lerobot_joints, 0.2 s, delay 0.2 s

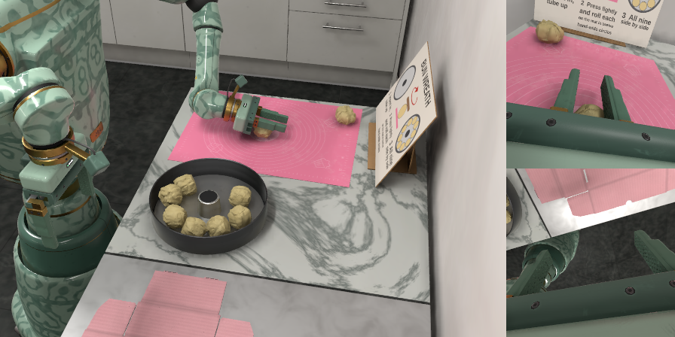R joints 16 115 -4 122 144 -99 58, 343 -418 308, 0 0 -100, 0 -100 0, 110. L joints 69 45 -120 102 -7 -91 -23, 536 268 41, 97 9 -21, 9 -100 0, 30. Torso joints 333. Base. Camera 794 -999 964, -20 74 -64, 97 26 0
{"right_j1.pos": 15.8, "right_j2.pos": 114.5, "right_j3.pos": -3.5, "right_j4.pos": 121.6, "right_j5.pos": 144.0, "right_j6.pos": -98.6, "right_j7.pos": 57.5, "right_grip.pos": 100, "left_j1.pos": 68.6, "left_j2.pos": 45.3, "left_j3.pos": -120.2, "left_j4.pos": 101.9, "left_j5.pos": -7.4, "left_j6.pos": -91.5, "left_j7.pos": -23.4, "left_grip.pos": 27, "t1.pos": 332.9, "forward.pos": 0.0, "left.pos": 0.0, "turn_left.pos": 0.0}

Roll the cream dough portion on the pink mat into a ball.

{"right_j1.pos": 15.8, "right_j2.pos": 114.5, "right_j3.pos": -3.5, "right_j4.pos": 121.6, "right_j5.pos": 144.0, "right_j6.pos": -98.6, "right_j7.pos": 57.6, "right_grip.pos": 100, "left_j1.pos": 61.9, "left_j2.pos": 39.2, "left_j3.pos": -114.6, "left_j4.pos": 108.0, "left_j5.pos": -1.0, "left_j6.pos": -105.5, "left_j7.pos": -26.4, "left_grip.pos": 27, "t1.pos": 332.9, "forward.pos": 0.1, "left.pos": 0.0, "turn_left.pos": 0.0}
